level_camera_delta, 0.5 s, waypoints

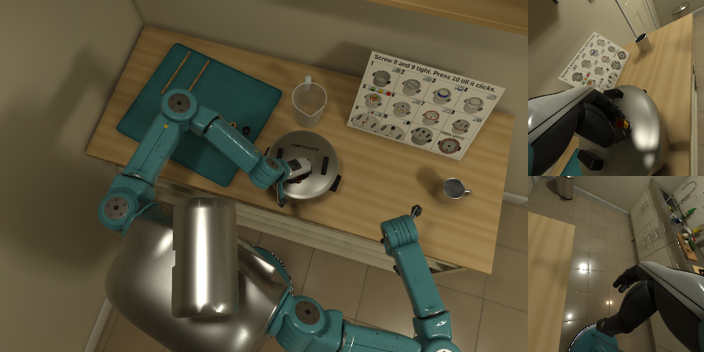R 303 1157 133, -16 95 26, 53 30 -79, 66, tips 15 7 124, 21 88 125, 4 88 125. L 48 1205 375, 0 100 0, -83 0 -56, 14, tips 16 -31 124, 24 -61 126, 6 -58 125. Base. Camera 1395, -5 95 30, 100 5 0

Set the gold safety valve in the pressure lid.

R500500500500500500499t499499500i500500500m500500500 L500501501500594500487t501485495i498510497m500503499 B500500500
